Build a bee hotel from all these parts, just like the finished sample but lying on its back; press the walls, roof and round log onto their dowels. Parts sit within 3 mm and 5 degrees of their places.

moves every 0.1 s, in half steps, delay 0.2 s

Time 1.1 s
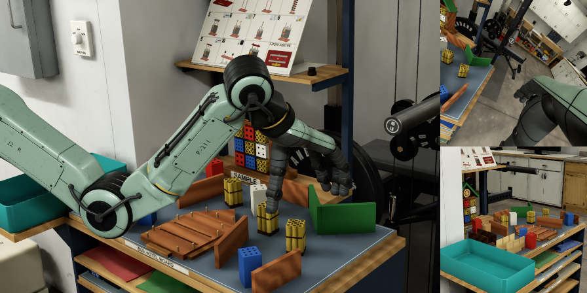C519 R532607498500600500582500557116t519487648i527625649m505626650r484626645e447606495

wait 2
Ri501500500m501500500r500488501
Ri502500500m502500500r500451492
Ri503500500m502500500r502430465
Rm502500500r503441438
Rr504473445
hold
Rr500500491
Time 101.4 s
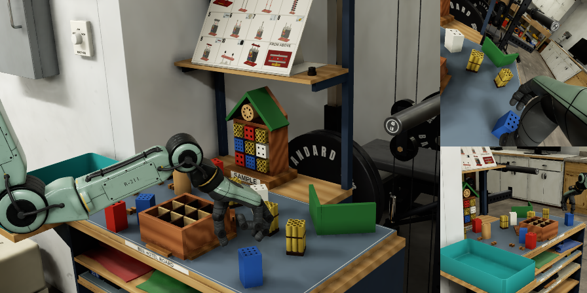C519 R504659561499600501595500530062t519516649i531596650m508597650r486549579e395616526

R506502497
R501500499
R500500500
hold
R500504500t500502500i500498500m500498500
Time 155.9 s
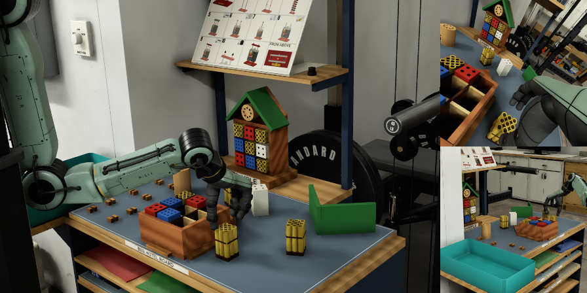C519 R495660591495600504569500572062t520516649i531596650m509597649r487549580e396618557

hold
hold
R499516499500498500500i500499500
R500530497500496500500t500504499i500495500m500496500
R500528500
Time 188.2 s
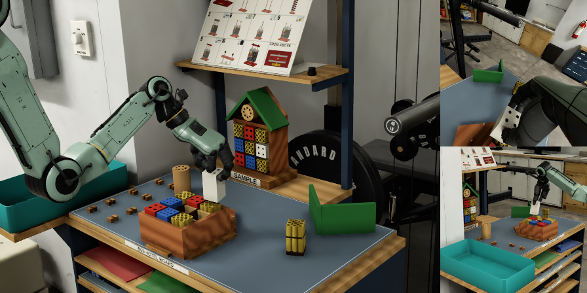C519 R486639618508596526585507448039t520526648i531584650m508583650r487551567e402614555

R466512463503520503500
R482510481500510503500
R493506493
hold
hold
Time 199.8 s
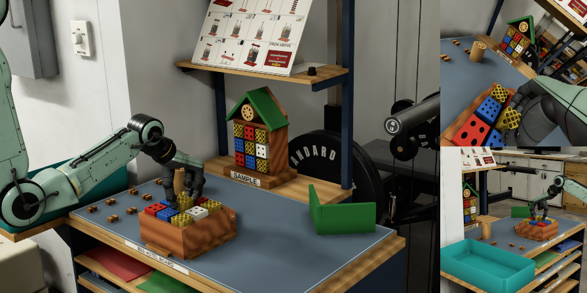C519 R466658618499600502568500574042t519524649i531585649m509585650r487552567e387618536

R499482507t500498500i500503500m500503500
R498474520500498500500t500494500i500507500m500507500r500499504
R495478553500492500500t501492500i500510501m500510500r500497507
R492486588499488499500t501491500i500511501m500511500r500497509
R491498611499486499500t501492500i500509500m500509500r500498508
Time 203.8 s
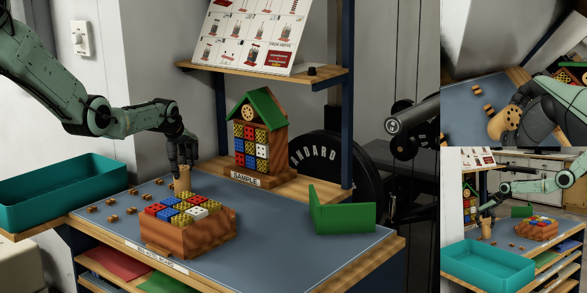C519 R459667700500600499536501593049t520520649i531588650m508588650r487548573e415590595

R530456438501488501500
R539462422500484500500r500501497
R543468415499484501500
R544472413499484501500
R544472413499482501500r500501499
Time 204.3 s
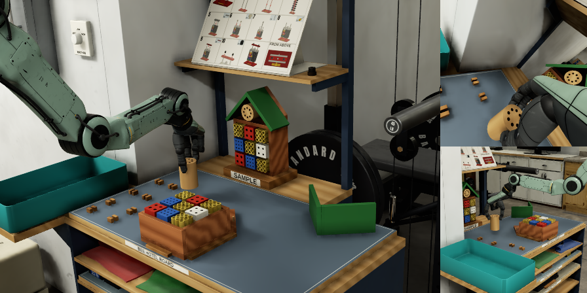C519 R467656684501600500526499597049t520520649i531588650m508588650r487550568e415599583

R546470412499482501500
R546468412499484501500
R544470413499484501500
R543472415499484501500
R541478420499484501500
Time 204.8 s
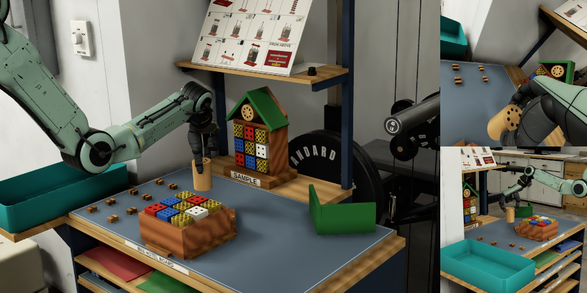C519 R479648660501600501510499599049t520520649i531588650m508588650r487551567e419604570

R535486432499486501500
R524494454497492500500
R513500474497496500500
R507502490
R501500499499498501500
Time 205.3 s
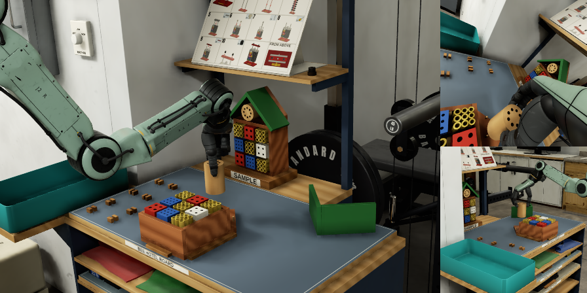C519 R488644642501600501499499600049t520520649i531588650m508588650r487551567e424605563

hold
hold
R500520500
R500542500499500499500
R499550499
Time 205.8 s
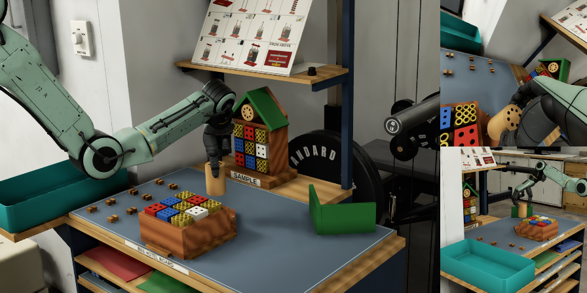C519 R488645641500600500498500600049t520520649i531588650m508588650r487551567e425604563

R499544499
R499538499
R499530499501500499500
R499522499
R500518500
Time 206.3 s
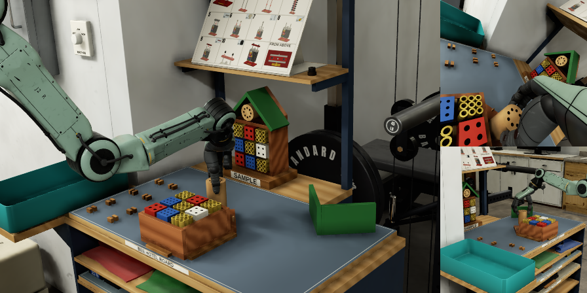C519 R488657641500600499498501600049t520520649i531588650m508588650r487551567e424605562

R500518500
R500518500
hold
hold
hold
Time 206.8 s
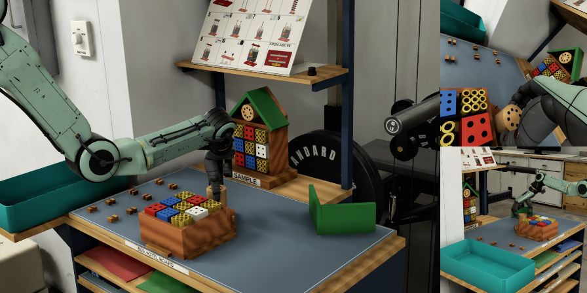C519 R488663641500600499498501600049t520520649i531588650m508588650r487551567e423605561

R499500499
Rt500524495i499489498m499488497r500500501
R500506500t502537490i499482496m499482494
R500512500t503542487i498479495m499479493
R500512500t504542487i498478495m499478493
R500516500
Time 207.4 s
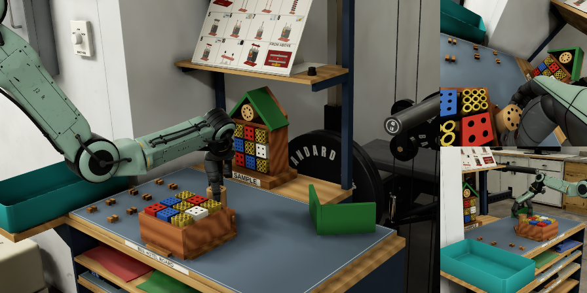C519 R488664641501600500498500600048t519521648i531588650m508588650r487551568e423605561

R500522500
R500526500
hold
hold
R500516500
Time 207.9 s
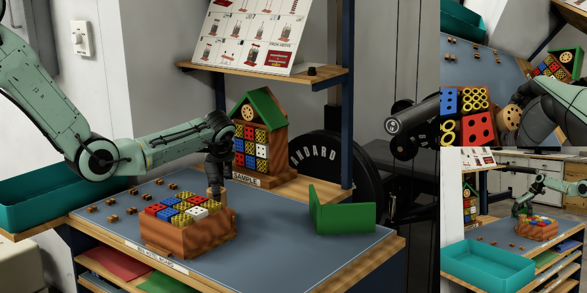C519 R488664641501600500498500600047t520521648i532587650m507586650r487551568e424605562

R499508499
hold
R500508500
hold
hold
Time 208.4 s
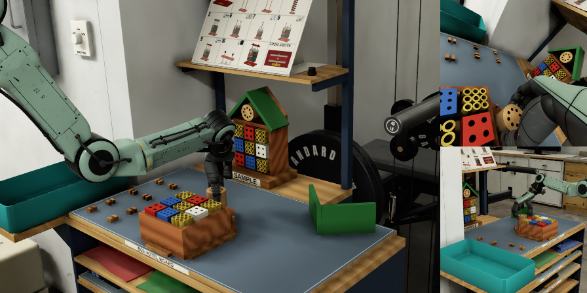C519 R488664641501600500498500600047t520521648i532587650m507586650r487551568e423605561

Rt502523496i498489498m500489497
R500506500t500501500i500500501m500499500
R500504500t500499500i500501500m500501500
hold
R499502499t500500499i500501500m500501500
R499498499i500501500m500501500
Rt500496500i500505500m500505500
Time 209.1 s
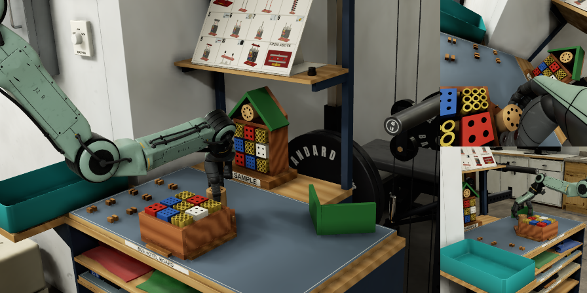C519 R488664641501600500498500600052t520518648i532589650m507588650r487551568e423605561

R500494500t500494500i499509499m500510499r500498505
R500484500t500494501i499509500m501511500r500497508
R500474500m501507500r500497508
R500468500t500499500m501502500r500499506
R500466500t500501500r500500504
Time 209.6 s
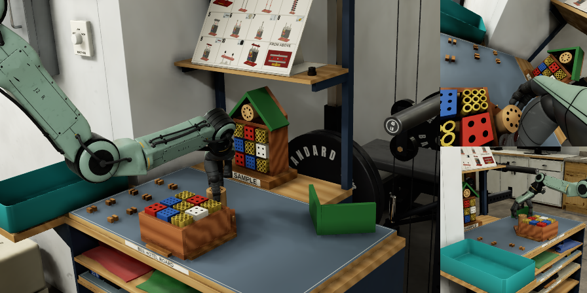C519 R488662641501600500498500600066t519513648i531598650m507597650r487549572e423605561

R500480500
hold
Rr500500501
hold
R499498501t500502500i499498500m500498500
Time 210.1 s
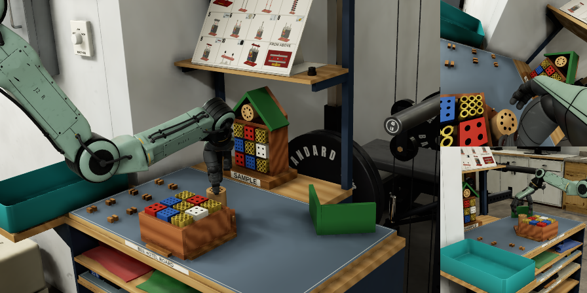C519 R488656641501600500498500600068t519512649i531600650m508600650r487548579e423605561

R497490506t500506500i499495500m500495500
R492480512t500509500i500491500m500492500
R484464523t500511500i500490500m500490500
R477450534t500511500i500489500m500489500
R475442539t500510500i500489500m500489500
R472438542t500508500i500494500m500495500
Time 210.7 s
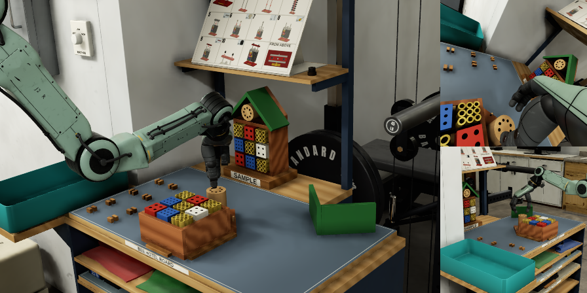C519 R485650645501600500498500600048t520523649i531589650m508590650r487548580e423605564

R474438544t500502500i500496500m500496500
R474438544t500498500m500499500
R472436542t500503499i500496499m500496499r500500499
R473438541t500501500i500499500m500499500r500501500
R476442538t500502500i500499500
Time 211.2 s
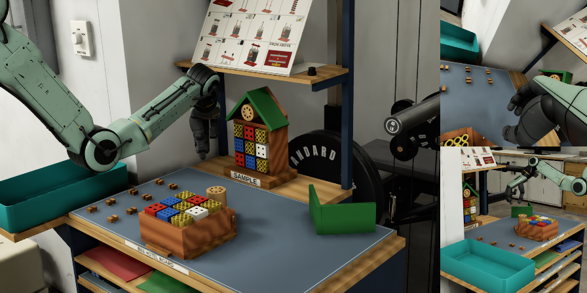C519 R478635656501600500498500600032t520530649i531581650m508581650r487548580e423602570

R476450535t500506499i500498499m500497499r500500498
R484464526t500501500i500501500m500501500r500499500
R491478513
R497490506m500502501r500500501
R499498501
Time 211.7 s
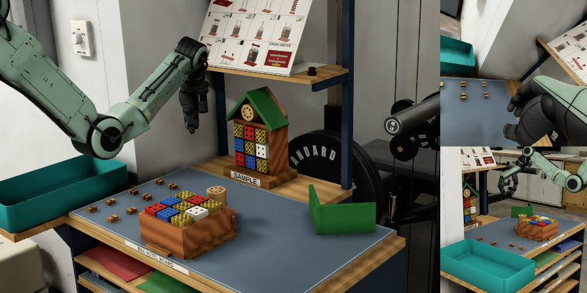C519 R472620666501600499498501600024t520535648i531578649m508578649r487548578e424598578

hold
hold
hold
B502500494
B506500485
B511500474
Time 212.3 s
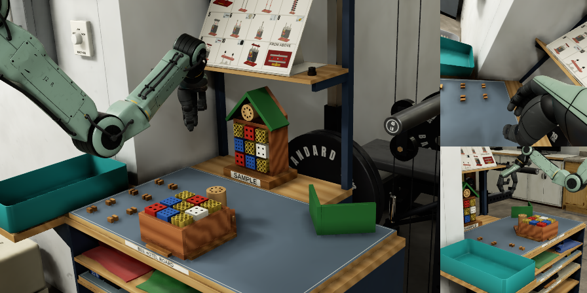C519 R471619666501600500498500600029t519532648i531580650m508580650r487548579e424597579

R506502500 B515500464
B519499456
B522499449
B523499444
R501500499 B524499441
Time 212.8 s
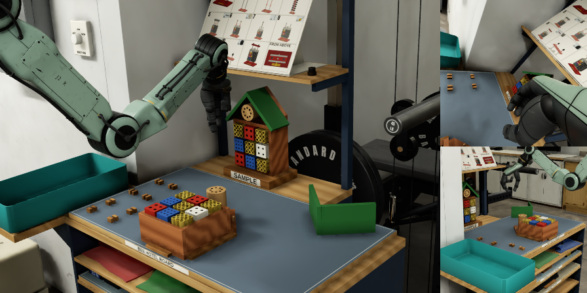C519 R492619659501600499509501600029t520532648i531580650m508580650r487548579e436597577

B526498439
B526498439
B524499442
B523499447
B521499451
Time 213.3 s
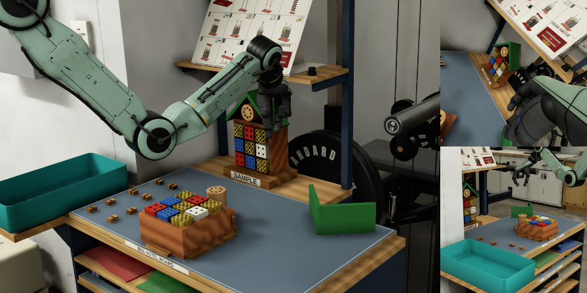C519 R532619636500600499531500595029t520532648i531580650m508580650r487548579e458597570

B517499459
R499498501 B513499468
B509499478
B505500489
R497500503
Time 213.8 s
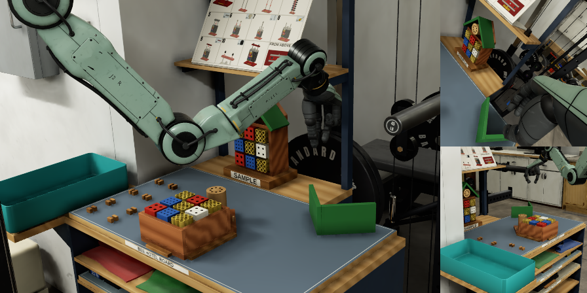C519 R557619614500600499547500588029t520532648i531580650m508580650r487548579e473597561

R497500503
hold
hold
hold
R500504500
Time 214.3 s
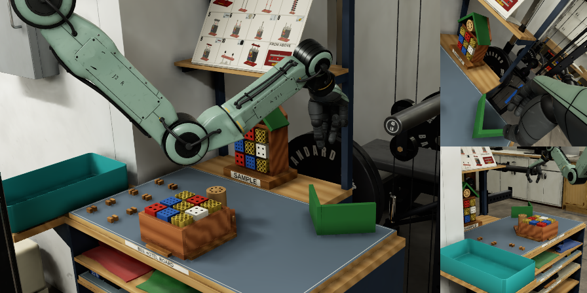C519 R560619612500600499549500587029t520532648i531580650m508580650r487548579e474597560

R500512500e500512500
R500524500e500528500
R500538500e500538500
R500548500e497542500
R500550500e497542500
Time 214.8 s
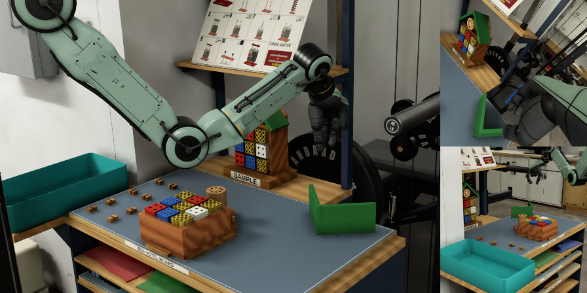C519 R560622612500600499549500587029t520532648i531580650m508580650r487548579e474600560

R500542500e500540500
R500538500e500540500
R500538500e500540500
R500538500e500540500
R500540500e500540500
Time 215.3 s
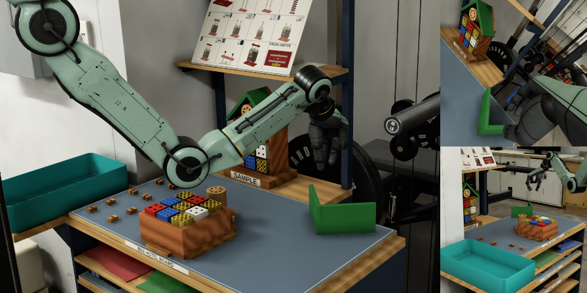C519 R560635612500600499549500587029t520532648i531580650m508580650r487548579e474612560

R500540500e500540500
R500538500e500540500
R500538500e500540500
R500538500e500540500
R500536500e501538501
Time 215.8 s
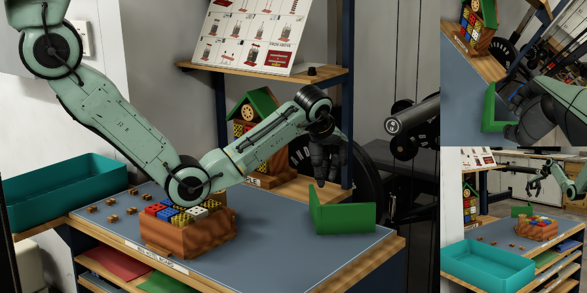C519 R560646612500600499549500587029t520532648i531580650m508580650r487548579e474623560

R500526500e504536501
R500512500
hold
hold
hold
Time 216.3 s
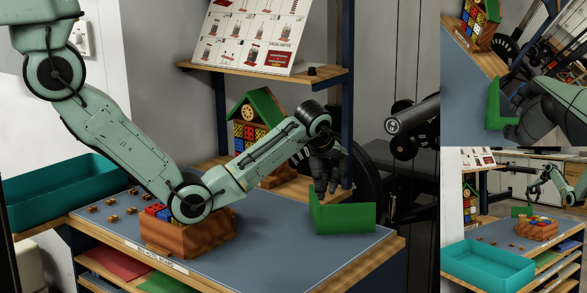C519 R560654612500600499549500587029t520532648i531580650m508580650r487548579e474633560

hold
R503502500501510501500
R506502500503522503500
R510500501503540503500
R516500501503558506500
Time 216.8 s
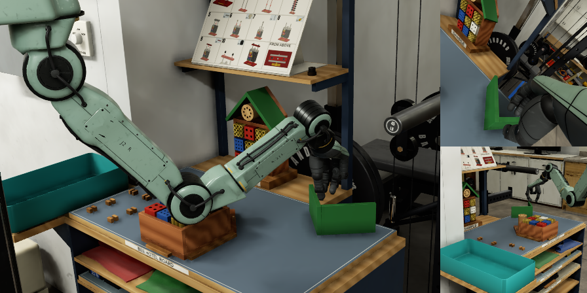C519 R560654612499600501556500583029t520532648i531580650m508580650r487548579e473633560

R518504501506568505500
R518504501507570504500
R517502502509572502500
R518502501509574502500
R517504499510572501500
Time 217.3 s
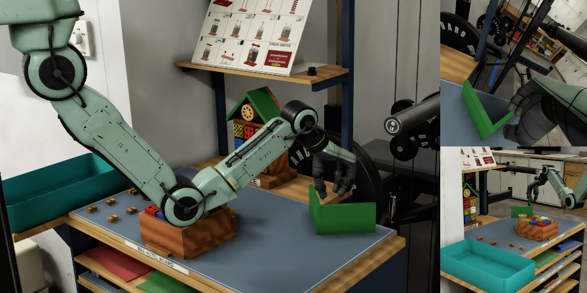C519 R565654612496600507592501540029t520532648i531580650m508580650r487548579e469635563

R516504501508572500500
R516504501507574498500
R516504501508574497500
R514502502507572495500
R516502504505572494500
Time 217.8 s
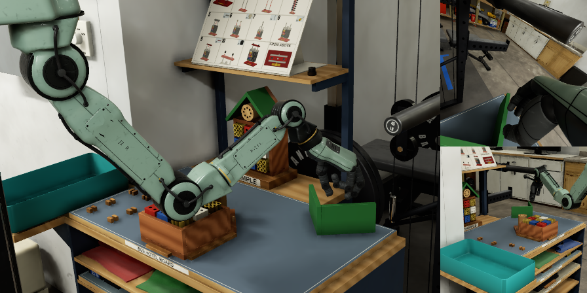C519 R570655613504598517596501471029t520532648i531580650m508580650r487548579e467635569

R516504504505572494500
R516504504505572494500
R513502504504570493500
R512502505502566491500
R512504505501556493500
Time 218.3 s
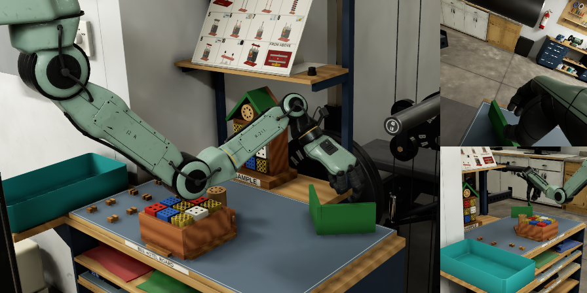C519 R575656613522596515555501416029t520532648i531580650m508580650r487548579e472627580

R510506504500548494500
R509508502500542494500
R509510502501532496500
R506510503501524499500
R503506500500514500500
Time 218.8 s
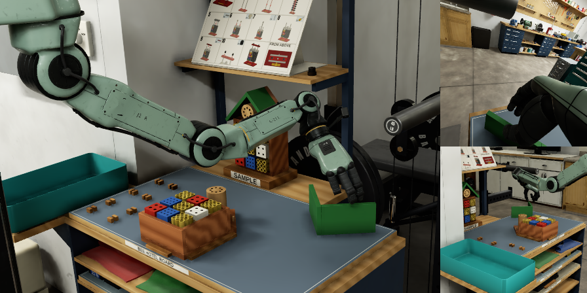C519 R578658614533594503509500400029t520532648i531580650m508580650r487548579e482611591

hold
hold
R497534500t500501500i500499500m500498500
R496564502t500505500i500495500m500495500
R497552500m500495500
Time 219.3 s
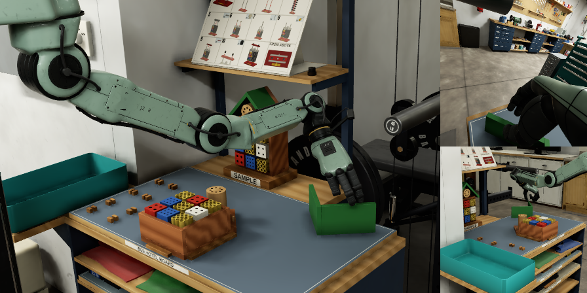C519 R579660614534594500500500400029t520532648i531580650m508580650r487548579e486604594

R500524500t500504500i500495500m500495500
Rt500503500i500495500m500495500
Rt500503500i500495500m500495500
R500500500t500503500i500495500m500495500
Rt500504500i500494500m500495500
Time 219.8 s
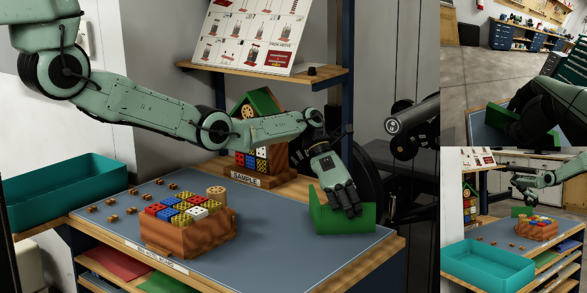C519 R578669614534594500500500400016t520538648i531573650m508572650r487548579e486602595

Rt500499500i500494500m500495500
Rt499500500i500499500m500499500
Rt501512497i499495498m499495497r500500499
Rt502525492i498491496m499491495r500500496
Rt504531488i497487494m499487493
Rr500500496
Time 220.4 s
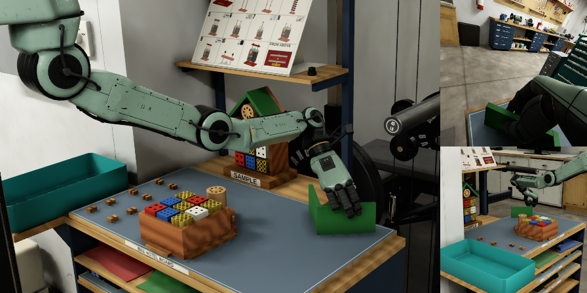C519 R578670614534594500500500400009t520539649i531567650m508567650r487548579e486602595

R500498500t503530488i497485494m499485493r500500497
R496488502500496500500t503529488r500500497
R492476503501492499500r500501497
R485474505501486499500
R479472508500482500500r500501497
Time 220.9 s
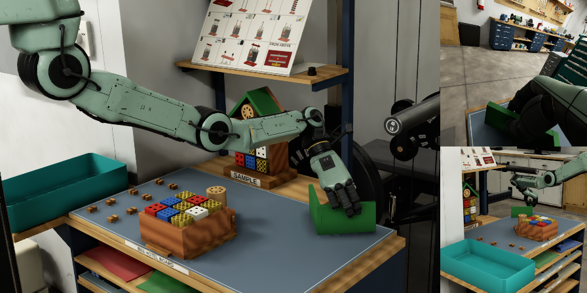C519 R578669614534594500501500400006t520542648i531567650m508567650r487548573e485604594

R476474508500480500500
R476476508500478500500r500501497
R469478510500472500500
R462480512500466500500
R458480513500462500500r500501499
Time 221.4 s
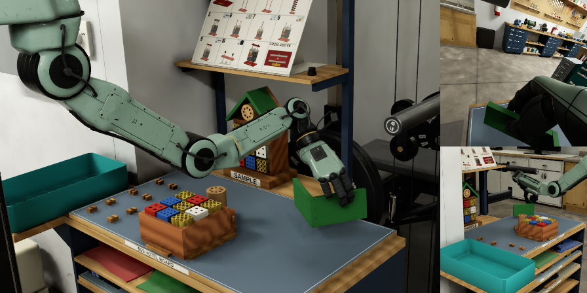C519 R572661616534594507519500402006t520542648i531567650m508567650r487550569e476618589

R453478516500458500500
R448476518500454500500
R448474518500452500500
R447472519500450500500
R447472519499450501500
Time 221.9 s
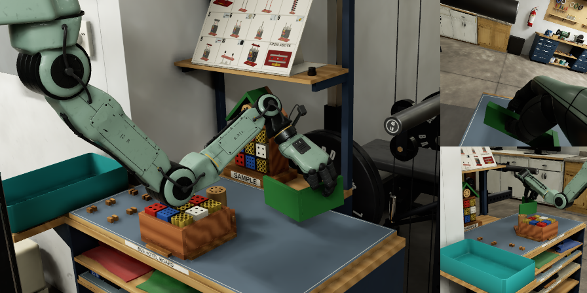C519 R560655621529594519555500416006t520542648i531567650m508567650r487551567e461633582

R447474519499450501500
R448474521501450501500
R448476521501450501500
R447480519501450501500
R447484519501450501500
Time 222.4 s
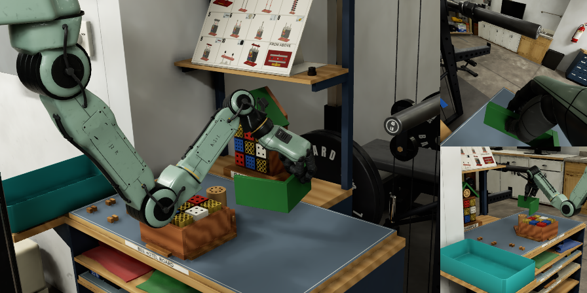C519 R544647627517594530588499452006t520542648i531567650m508567650r487551567e451641574

R448490521501450501500
R450494522500450503500
R450498522500450503500
R447498522500450503500
R447498522500450503500
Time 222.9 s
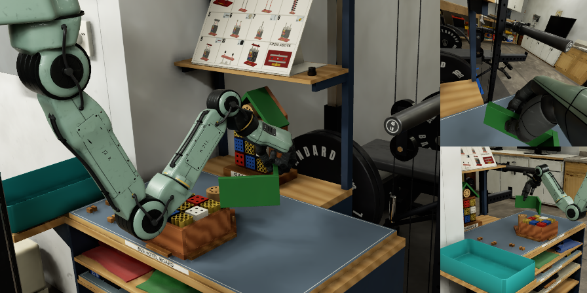C519 R528643633501594534600499499006t520542648i531567650m508567650r487551567e446645567

R449498523500450503500
R449498523501450501500
R449498523501450501500
R449498523500450503500
R449498523500450503500
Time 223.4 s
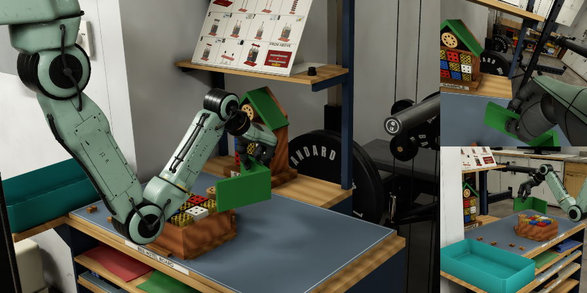C519 R513643639485594530589499546006t520542648i531567650m508567650r487551567e444646564

R447498525500448503500
R447498525500448503500
R447498525499450504500t504530488m498485492
R447498525499450504500
R447502525500450503500
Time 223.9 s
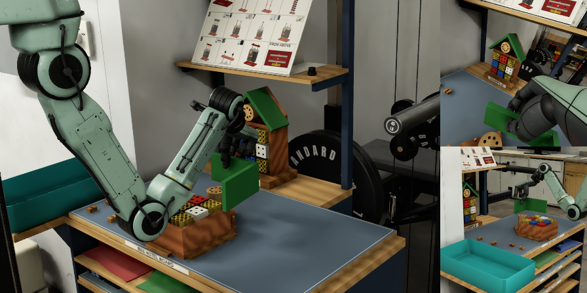C519 R497642645473594520556499583006t520542648i531567650m508567650r487551567e447645566

R449504526499452501500
R450512525499454501500
R457518520500460503500
R471518514500474503500
R485512508499486501500
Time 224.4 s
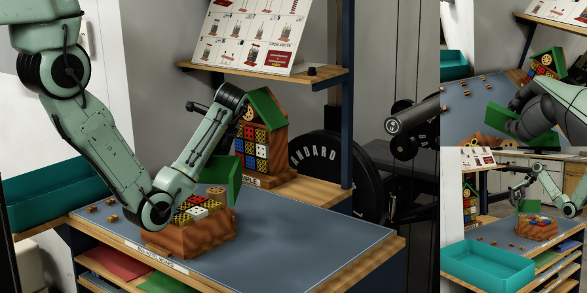C519 R482643651467594504512500599006t519542648i531567650m506567650r487551567e450642573

R493504502500494500500
hold
hold
R500520500498500496500
R499540501498500493500
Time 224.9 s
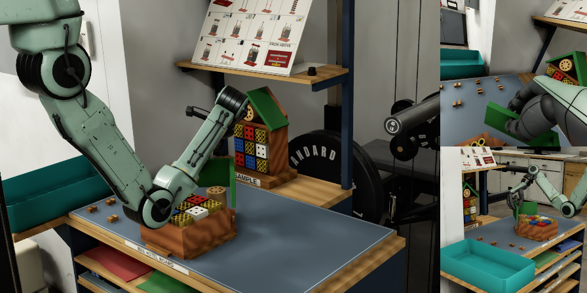C519 R477646653466594500498500600006t519542648i531567650m506567650r487551567e450642574

R494546497
R495544493
R497538494501502499500
R497530497
R499524499
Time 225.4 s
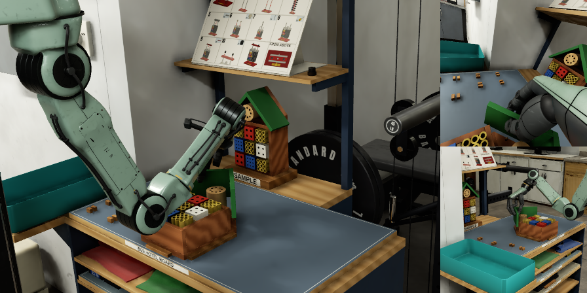C519 R477656653468595499498500600006t519542648i531567650m506567650r487551567e446644571

R500520500
R500518500
R501516499
R500510500
hold
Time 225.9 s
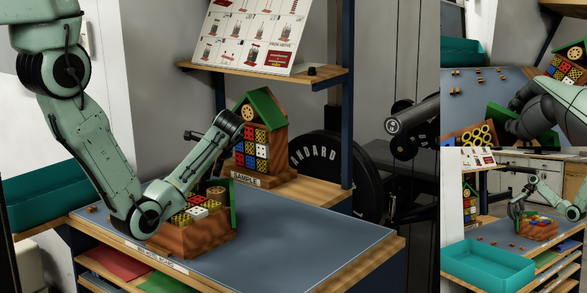C519 R476663652469595500499500600006t519542648i531567650m506567650r487551567e443646568

hold
hold
R500504500t505537483i496481492m500481490
R500512500t506539482i496480491m500480489
R500518500t506539481
R500520500
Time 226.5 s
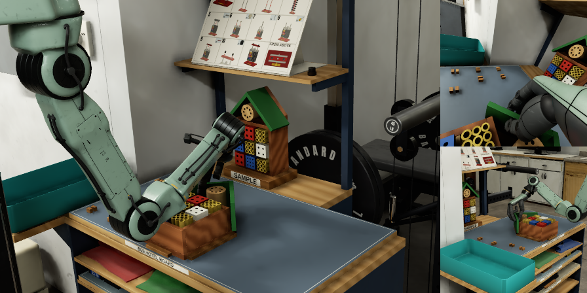C519 R476665652469595500499500600006t519542648i531567650m506567650r487551567e442646568

R499526499
R499532499
R499532499
R499530499
R499518499
